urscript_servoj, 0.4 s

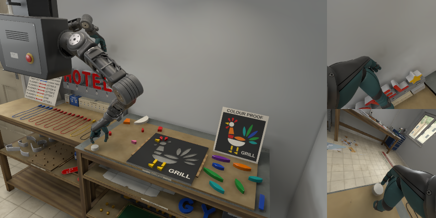R joints -38 65 -21 125 72 -66 -108, 98 -270 65, 1 0 -100, -71 70 0, 34, tips 15 13 124, 15 80 125, 7 44 74, -10 40 66. L joints 82 31 -67 110 53 -98 68, 540 61 481, 0 0 -100, -100 0 0, 96, tips 15 12 123, 21 -106 124, 4 -106 125, -13 -107 122. Torso joints 596. Base. Camera -759 -1003 737, 85 35 -38, 41 -91 7
servoj([-0.6628, 1.1365, -0.3648, 2.1799, 1.2571, -1.1441, -1.8764]) # right
rq_move(164) # right
set_thumb([0.015, 0.013, 0.124]) # right
set_index([0.015, 0.080, 0.125]) # right
set_middle([0.007, 0.044, 0.074]) # right
set_ring([-0.010, 0.040, 0.066]) # right
servoj([1.4258, 0.5436, -1.1760, 1.9125, 0.9250, -1.7110, 1.1855]) # left
rq_move(0) # left
set_thumb([0.015, 0.012, 0.123]) # left
set_index([0.021, -0.106, 0.124]) # left
set_middle([0.004, -0.106, 0.125]) # left
set_ring([-0.013, -0.107, 0.122]) # left
set_torso([0.596])
set_base([0.000, 0.000, 0.0000])

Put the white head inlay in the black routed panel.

servoj([-0.6147, 1.0693, -0.4572, 2.1768, 1.1605, -1.1866, -1.8739]) # right
rq_move(165) # right
set_middle([0.007, 0.043, 0.073]) # right
set_ring([-0.010, 0.041, 0.066]) # right
set_base([0.000, 0.000, 0.0001])
